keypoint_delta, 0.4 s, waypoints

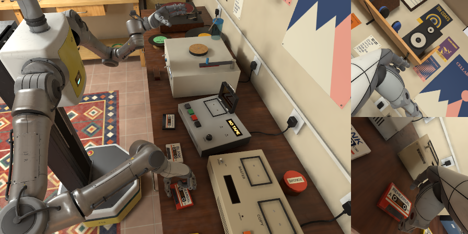R 23 783 363, 12 92 -37, 97 -3 24, 54, tips 11 3 134, 16 99 136, 7 47 81, -11 44 72. L 2 429 1057, 76 -17 -63, -56 30 -77, 104, tips 9 10 133, 25 -112 135, 7 -113 135, -11 -113 131. Camera 826, 0 73 68, 100 0 0

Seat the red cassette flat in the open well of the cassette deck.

R501527500505499501493500497t500503500i500497500m500500498r500499500 L500500500500500500500500500
